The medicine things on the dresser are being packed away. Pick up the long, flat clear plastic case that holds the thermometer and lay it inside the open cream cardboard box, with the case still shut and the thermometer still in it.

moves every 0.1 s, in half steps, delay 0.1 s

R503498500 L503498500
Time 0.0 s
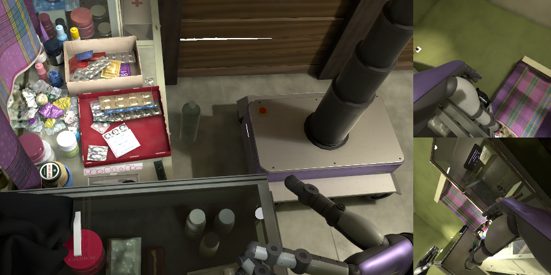C561 R515673508511507401402487488168t526482716i537682718m507683719r478684713l451681680e649730602 L552667307415506552550539577168t526518716i537318718m507317719r478316713l451319680e751677318

Li499500500m500503500
Li496500500m500534497r500518502l500504502
L504498501i493500499m501577474r501572489l503539511
Li492500499m503595433r503603448l510593492
Li494499499m503569425r504589407l513606444
Lm503529446r504541418l509569421
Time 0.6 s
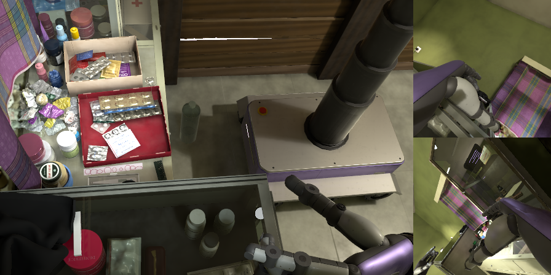C561 R515673508511507401402487488168t526482716i537682718m507683719r478684713l451681680e649730602 L552667307415506552550539577128t526519716i529318717m509410673r479409682l457390685e751677318

Lm501507478l503520437
Lm501502489l500500475
Lm500500492r500500497l500497492
Lr500500498l501498495
Ll501499495
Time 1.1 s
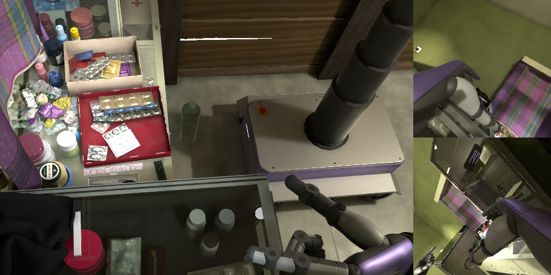C561 R515673508511507401402487488168t526482716i537682718m507683719r478684713l451681680e649730602 L552667307415506552550539577122t526519716i527317717m511424632r482430617l462433609e751677318

hold
hold
L496492517492500501500t500495501i499512502
L489484535483498499500t500488501
L480476556473496498500t500488501i500510501
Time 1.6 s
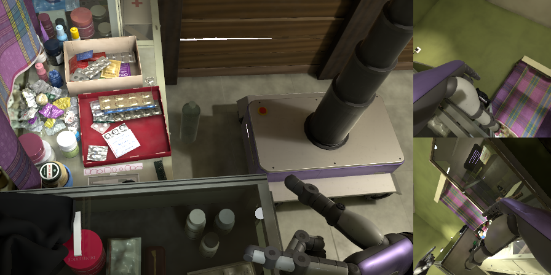C561 R515673508511507401402487488168t526482716i537682718m507683719r478684713l451681680e649730602 L552667308415507552550541576120t526518716i527320718m511424630r483430616l463432604e750678318

R503498503 L475474572467496496500t500494500i500505500
L462480591459492493500t500499500i500502500
L451486602452490489500t500495501i500506501m500500498r500499498l500499498
L441496607450488485500t500497500i500501500m501500500r500499500l500499500
L436506600451486484500m500500501e384572509
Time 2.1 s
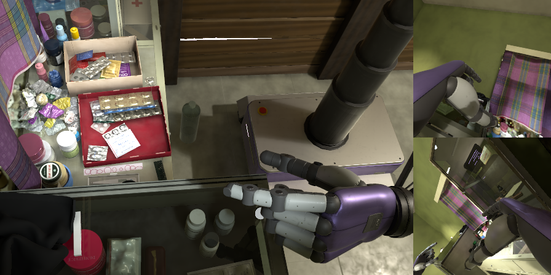C561 R515673508511508401402487488168t526482716i537682718m507683719r478684713l451681680e649730602 L542664327413528541549561562102t527506718i526332719m511424630r483430615l463432604e742690324

L438520589456486482500m500500501r500500501l501501501e379554497
L441526576461488481500i500499500e375534483
L443530567464490481500e371524478
L443536557465490479500e367516477
L445540551468490479500e365514482
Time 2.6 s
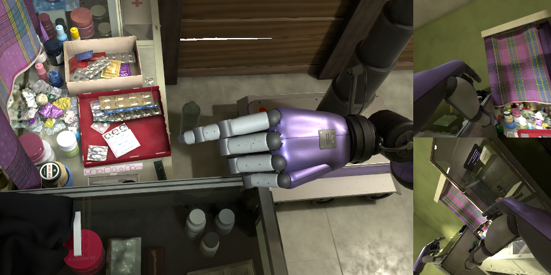C561 R515673508510508401401487489168t526482716i537682718m507683719r478684713l451681680e649730602 L523673349418557509555573541100t527504717i526332719m511424630r483429616l463432604e710706326

L446540547471492476500e361530516
L445546543470492473500e355548555
L442548543470492470500e352552583
L437556542467490468500e349536581
L436560541467490465500e346512563
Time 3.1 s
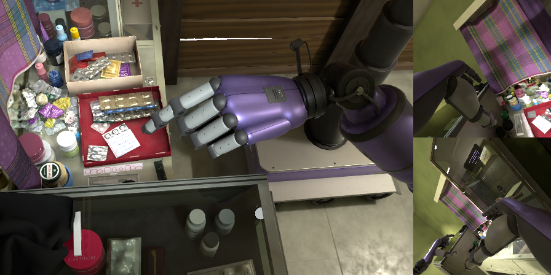C561 R515673508510508401401487489168t526482716i537682718m507683719r478684713l451681680e649730602 L510685357433572483567569529100t526504717i526332719m511424630r483429616l463432604e683716338

L435566535465488461500e345494551
L433570531464488458500e346482550
L433572525466490457500
L434574521467492455500
L439574515468494453500
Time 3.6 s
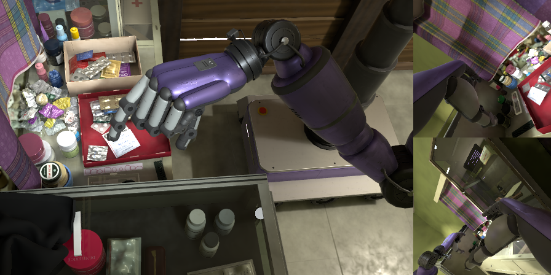C561 R515673508510508401401487489168t526482716i537682718m507683719r478684713l451681680e649730602 L494704363467580450586548519100t526504717i526332719m511424630r483429616l463432604e645716354

L443574510468496453500
L448572507471498456500
L455566502476500460500
L466558498483502468500e431460534
L475548493488504477500e449464515
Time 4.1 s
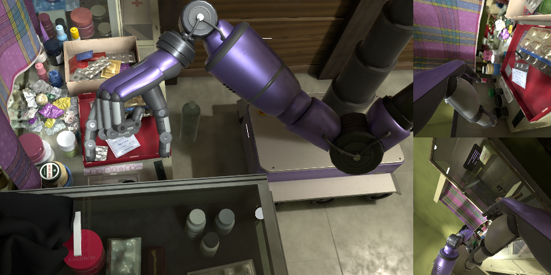C561 R515673508510508401401487489168t526482716i537682718m507683719r478684713l451681680e649730602 L481723363506566425598511518100t526504717i526332719m511424630r483429616l463432604e616705369

L485540490494506488500e469474500
L490532490503506497500
L495520491
L501510496
L504504498
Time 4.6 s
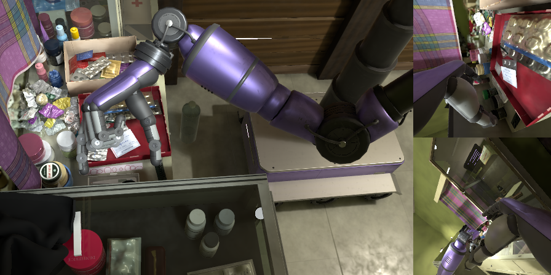C561 R515673508511507401402487488168t526482716i537682718m507683719r478684713l451681680e649730602 L476732361515558420599499517100t527504717i526332719m511424630r483429616l463432604e608700371

hold
hold
hold
hold
L504496501
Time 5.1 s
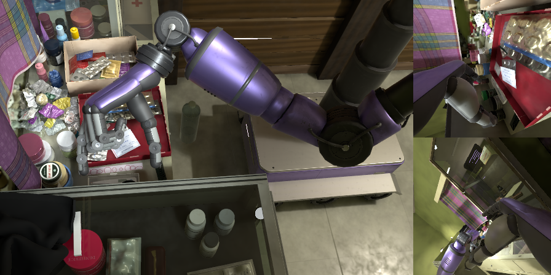C561 R515673508511507401402487488168t526482716i537682718m507683719r478684713l451681680e649730602 L476733361513560421599500516100t527504717i526332719m511424630r483429616l463432604e610701370

hold
L503496500
hold
hold
L494510492
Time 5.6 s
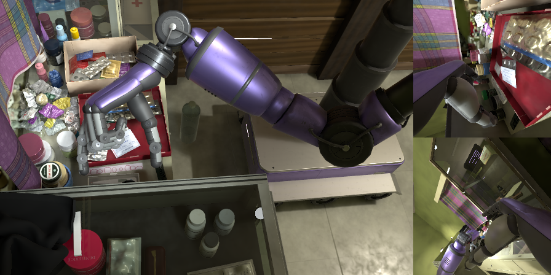C561 R515673508511507401402487488168t526482716i537682718m507683719r478684713l451681680e649730602 L476733361512560421599500516100t526504717i526332719m511424630r483429616l463432604e610701369

L486526486
L484540485
L489546488
L495542493
L500538500
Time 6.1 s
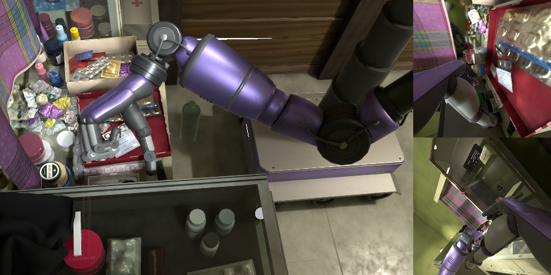C561 R515673508511507401402487488168t526482716i537682718m507683719r478684713l451681680e649730602 L473741357514560421599499517100t526504717i526332719m511424630r483429616l463432604e609701371

L503530503
L503524503
L503518500
L503512500
L503506500
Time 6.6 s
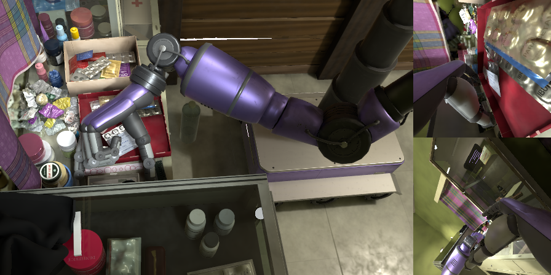C561 R515673508511507401402487488168t526482716i537682718m507683719r478684713l451681680e649730602 L473749357513560421599500516100t526504717i526332719m511424630r483429616l463432604e610702372

hold
hold
Lt501494500i500505500
Lt501486500i500512500
Li500513500
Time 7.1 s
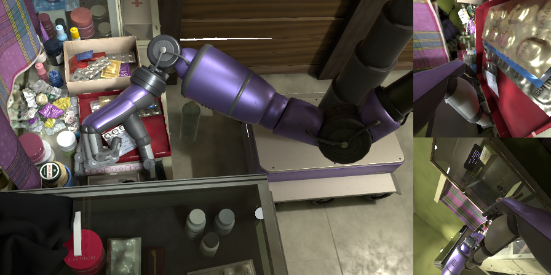C561 R515673508511507401402487488168t526482716i537682718m507683719r478684713l451681680e649730602 L473750357513560421599500516099t525504717i526333719m511424630r483429616l463432604e610702372

Lt502497501i501502501
Lt502495501i501504501m500500498r500500499l500499499
Lt502492501i501507501m500501494r500500495l501499496
Lt502489500i501511500l501499495
L503498500m500500494r500500495
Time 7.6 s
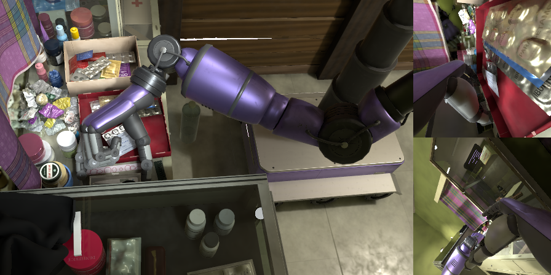C561 R515673508511507401402487488168t526482716i537682718m507683719r478684713l451681680e649730602 L473750357512560421599500516084t524493718i525342720m511424628r483429614l463431603e611703372

L503496500m500500494r500500495l501499496
L503492500m500500494r500499495l501499496
L503488500m500500495r500499495l501499496
L503482500m501500495r500499495l500499496
L502476501m501500495r499499495l500499496
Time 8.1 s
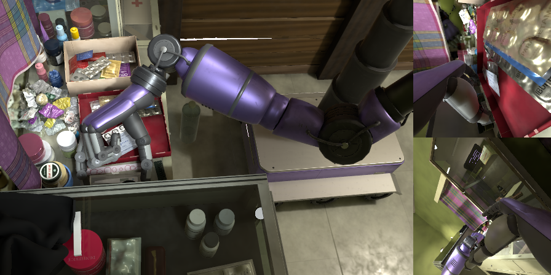C561 R515673508511507401402487488168t526482716i537682718m507683719r478684713l451681680e649730602 L473749357512560421599500516083t526493717i526343719m511424618r483429606l463430596e611702372

L501460506m500499495r499499495l500499496
L498446512500500500500e470476509
L497432529504504501500t500491501m500498497r500498497l500499497e467474509
L493424546508508499500
L488424568513512500500
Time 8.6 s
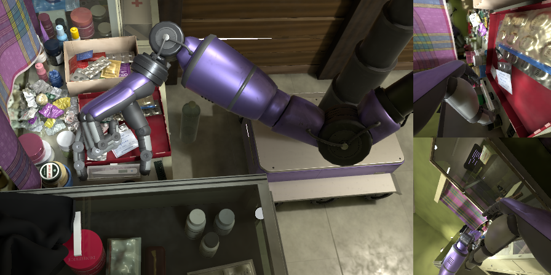C561 R515673508511507401402487488168t526482716i537682718m507683719r478684713l451681680e649730602 L472738360510561422599501513083t526493717i526343719m511423612r483428600l462428591e609701370

L486434584518514500500m500499499r499497499l500499499
L484450593520514501500
L483460594520516501500
L483468597520516501500
L482472599520516504500e471482533
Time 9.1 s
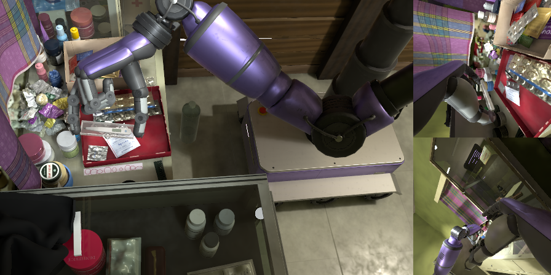C561 R515673508511507401402487488168t526482716i537682718m507683719r478684713l451681680e649730602 L467724383499573432600500499084t526493718i526343719m511421610r482425598l461427589e605699376

L482480601520516504500e467470509
L482486599520518504500e468472510
L481492596522518502500e479484526
L482498599524518502500e485492537
L483502600523518503500e482486519
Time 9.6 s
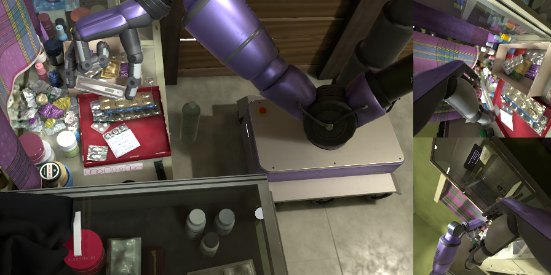C561 R515673508511507401402487488168t526482716i537682718m507683719r478684713l451681680e649730602 L461720410489584446599503484084t526493718i526343719m511421610r482425598l461427589e600695380

L483508597522518505500t499491500i501509501r500500499e481480505
L484516583522518505500e487488510
L486518571520516504500e495498519
L491518555515510504500
L495514537
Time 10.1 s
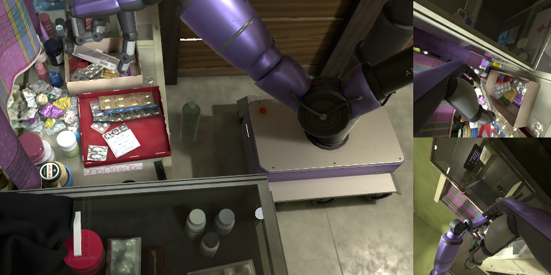C561 R515673508511507401402487488168t526482716i537682718m507683719r478684713l451681680e649730602 L455724435481591463595508470084t525493718i526343720m511421610r482425598l461427589e597693385

L500508518505502504500
L502502504503502503500
hold
hold
L503510503
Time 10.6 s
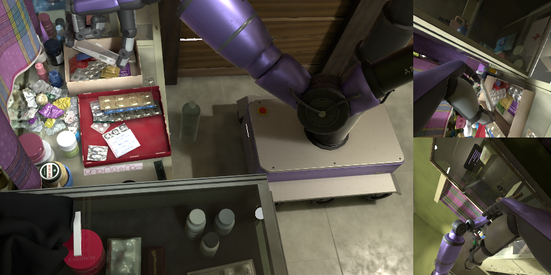C561 R515673508511507401402487488168t526482716i537682718m507683719r478684713l451681680e649730602 L454726440479592467594510468084t525493718i526343720m511421610r482425598l461427588e598694387

L502524507502502501500
L504538508
L502544504502500501500
L503544503
L503538503502500501500
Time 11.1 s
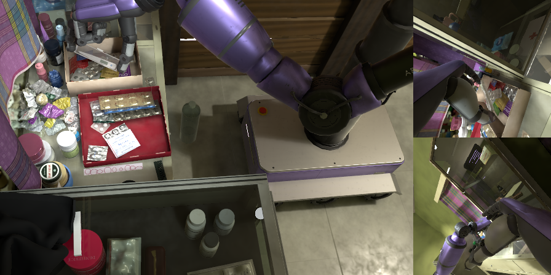C561 R515673508511507401402487488168t526482716i537682718m507683719r478684713l451681680e649730602 L453734442479592468594510468084t525493718i526343720m511421610r482425598l461427588e600697388

L504528501
L503520500
L503514500
L503510500
hold
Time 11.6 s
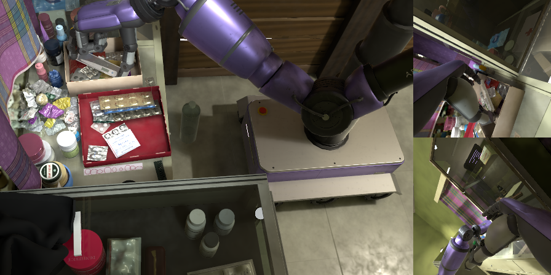C561 R515673508511507401402487488168t526482716i537682718m507683719r478684713l451681680e649730602 L453741442479592468594511468084t524493718i526343720m511421610r482425598l461427588e602699388

L503504500
hold
hold
Lt502491501
hold
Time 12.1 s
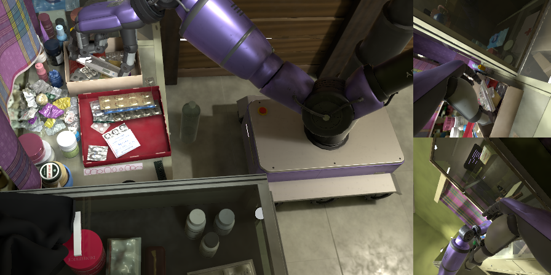C561 R515673508511507401402487488168t526482716i537682718m507683719r478684713l451681680e649730602 L454742442478592468594511468084t524493718i526343720m511421610r482425598l461427588e602699388

hold
hold
hold
Lt500495500i500505500
Lt500499500i500501500
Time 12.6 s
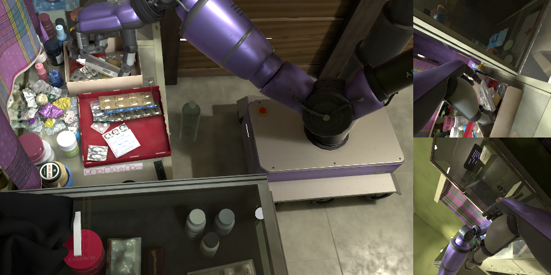C561 R515673508511507401402487488168t526482716i537682718m507683719r478684713l451681680e649730602 L454742442478592468594511468084t525493718i526343720m511421610r482425598l461427588e602699388

Lt500501500i500499500
Lt500503500i500497500
Lt500504500i500496500
hold
Lm500502506r500503504l501502503
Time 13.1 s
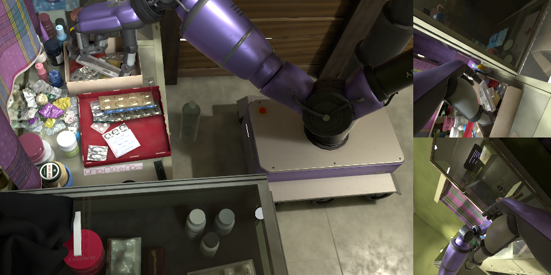C561 R515673508511507401402487488168t526482716i537682718m507683719r478684713l451681680e649730602 L454742442478592468594511468089t525496718i526340719m511421610r482425598l461427588e602699388

Lt501502500i500499500m500501510r500502507l501502506
L503492500m500501510r501505509l501504511
L503484500m499500511r501502510l500501507
L503470500m499501509r500500507l500500505
L503458500m500501508r499499506l501500503
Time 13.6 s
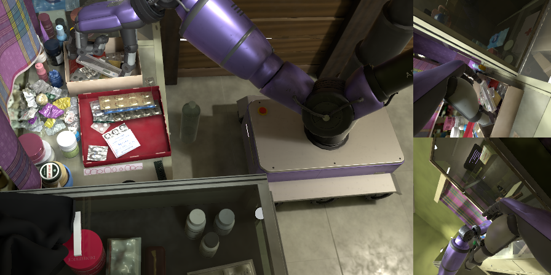C561 R515673508511507401402487488168t526482716i537682718m507683719r478684713l451681680e649730602 L454741442478592469594511468092t526498718i526338719m511423622r483430608l462431598e602699388

L503444497r499500504l501500503
L506434489m500500502l501500503
L515428479500500500500r500501502l501501502e476472485
L527428460497498503500r500500502e484474453
L538434444497494510500l501501501e498480426
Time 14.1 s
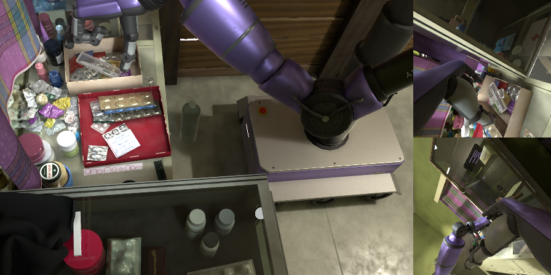C561 R515673508511507401402487488168t526482716i537682718m507683719r478684713l451681680e649730602 L455727440477592469594512468092t526499718i526338719m511424630r483429614l462430602e600696385

L550448432496492515500l500501501
L558464432495492516500e545528454
L559472437495492516500
L554478446494490513500
L545482454494490511500
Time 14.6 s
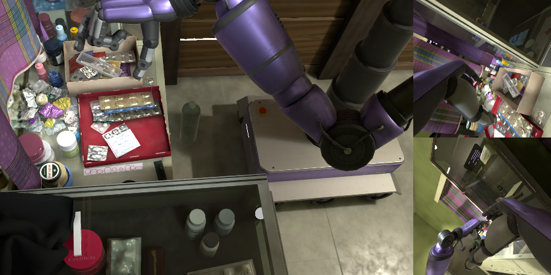C561 R515673508511507401402487488168t526482716i537682718m507683719r478684713l451681680e649730602 L467713423463586465592528472092t526499718i526338719m511424630r483429616l462432604e612702366

L538488466494492508500
L529490474493494505500
L520494485
L509496492
L504500498497498497500
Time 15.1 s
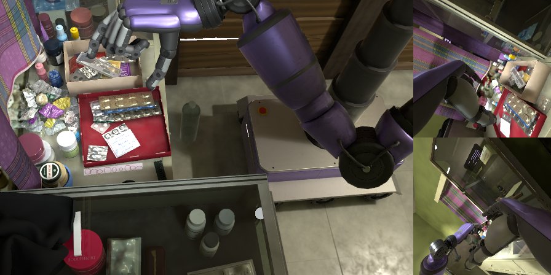C561 R515673508511507401402487488168t526482716i537682718m507683719r478684713l451681680e649730602 L476709415457581461590536476092t526499718i526338719m511424630r483429616l462432604e622706359

hold
hold
hold
hold
hold
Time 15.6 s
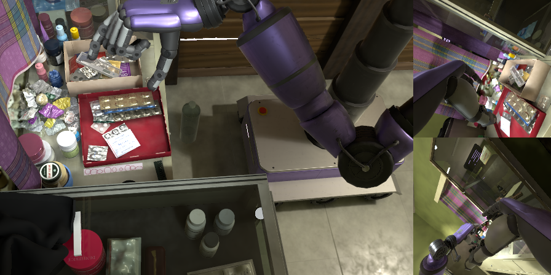C561 R515673508511507401402487488168t526482716i537682718m507683719r478684713l451681680e649730602 L476709414458581460591535476092t526499718i526338719m511424630r483429616l462432604e622706359

hold
hold
hold
hold
hold
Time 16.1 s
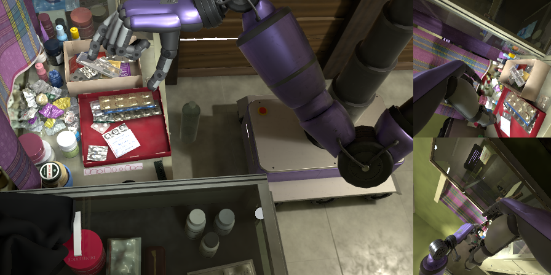C561 R515673508511507401402487488168t526482716i537682718m507683719r478684713l451681680e649730602 L476709414458581460591535476092t526499718i526338719m511424630r483429616l462432604e621706359

hold
hold
hold
hold
hold
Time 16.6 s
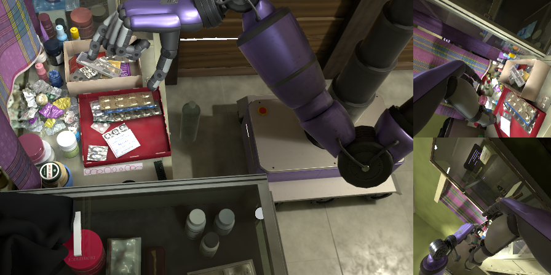C561 R515673508511507401402487488168t526482716i537682718m507683719r478684713l451681680e649730602 L476709414458581460591535476092t526499718i526338719m511424630r483429616l462432604e621706359

done
